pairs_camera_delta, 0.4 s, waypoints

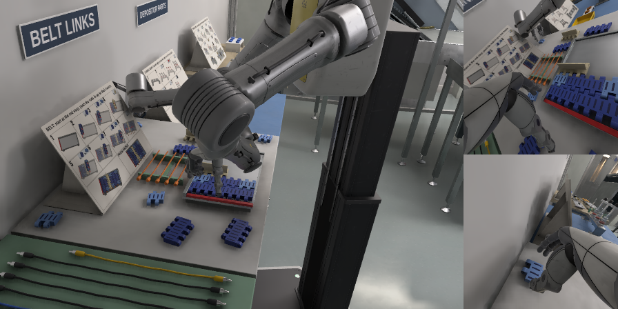R -417 -165 1643, -35 76 55, 22 -50 84, 61, tips 12 12 134, 26 89 136, 7 89 135, -11 43 71. L -74 78 1119, -6 88 48, 71 38 -60, 104, tips 9 10 133, 26 -112 135, 6 -113 136, -11 -44 71. Base. Camera 729, 6 -87 -48

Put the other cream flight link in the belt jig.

R: position x=-1 y=+8 z=+3 grip=-1 thumb thumb_x=+0 thumb_y=+0 thumb_z=+0 index index_x=+0 index_y=+0 index_z=+0 middle middle_x=+0 middle_y=+0 middle_z=+0 ring ring_x=+0 ring_y=+0 ring_z=+0 | L: position x=+0 y=+0 z=+0 grip=-1 thumb thumb_x=+0 thumb_y=+0 thumb_z=+0 index index_x=+0 index_y=+0 index_z=+0 middle middle_x=+0 middle_y=+0 middle_z=+0 ring ring_x=+0 ring_y=+0 ring_z=+0 | base forward=+0 left=+0 turn_left=+0.0
